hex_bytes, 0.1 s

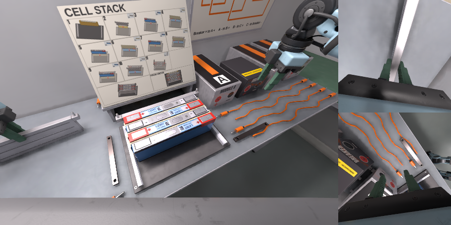R 362 274 381, 0 100 1, -7 1 -100, 50. L -534 387 216, 0 100 0, -49 0 87, 20. Base. Head 0 50. Camera 461, 0 77 64, 100 0 0

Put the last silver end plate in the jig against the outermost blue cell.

8008008008008008008BF7FD7F575A800800800FD9800800800800800
